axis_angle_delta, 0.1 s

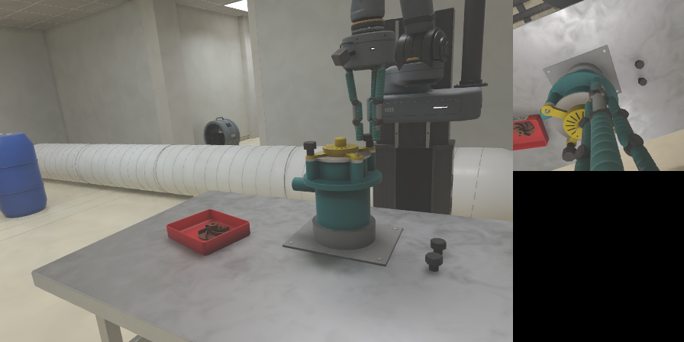R 471 0 990, 0 0 -100, -40 92 0, 25. Camera 1204 192 1104, -81 -54 -23, -54 84 -9

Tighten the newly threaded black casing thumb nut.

position: 0.1 0.1 0.1; rotation: 0.00 -0.01 -1.00 1.5; gripper: 4.2
